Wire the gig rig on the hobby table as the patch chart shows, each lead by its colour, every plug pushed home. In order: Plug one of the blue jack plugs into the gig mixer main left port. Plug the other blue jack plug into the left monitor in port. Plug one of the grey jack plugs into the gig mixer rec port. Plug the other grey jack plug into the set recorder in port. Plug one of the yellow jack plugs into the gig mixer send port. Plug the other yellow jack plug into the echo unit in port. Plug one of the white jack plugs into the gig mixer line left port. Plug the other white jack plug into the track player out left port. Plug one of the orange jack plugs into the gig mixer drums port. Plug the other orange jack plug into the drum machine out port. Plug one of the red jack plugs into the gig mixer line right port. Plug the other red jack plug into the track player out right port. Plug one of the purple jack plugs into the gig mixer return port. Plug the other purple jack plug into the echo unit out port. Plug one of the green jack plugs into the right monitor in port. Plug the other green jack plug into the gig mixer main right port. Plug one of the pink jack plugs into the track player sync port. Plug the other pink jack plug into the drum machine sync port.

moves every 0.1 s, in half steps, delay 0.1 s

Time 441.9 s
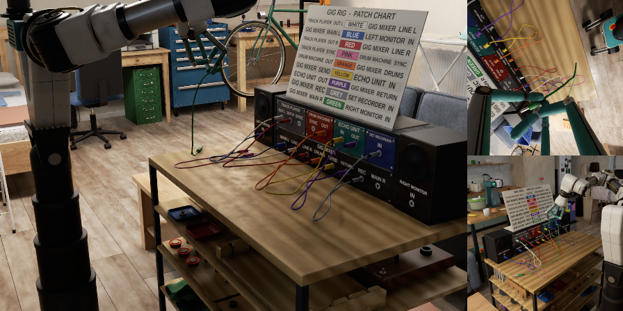C518 R487565629530592527413514547028t500490675i462478623m493505673e496504521

R596482393
R595484391497506499500
R591486388497506499500
R579490381499506498500e440540382
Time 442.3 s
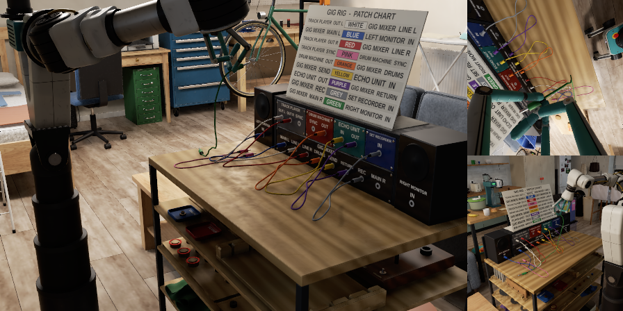C518 R505562609530592526414514549028t500490675i462478623m493505673e490510501

R567492372499506498500e430542381
R554494364499506498500e422544383
R548496361497506499500e419544393
R544496361498506501500
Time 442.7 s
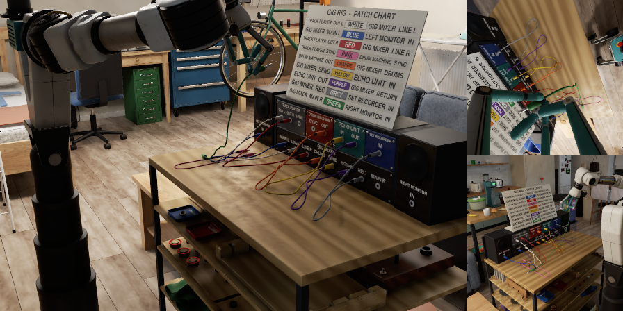C518 R516561587531592525416514552028t500490675i462478623m493505673e478517482

R544498361498506501500
R541498360
R543498359499506498500
R540498358
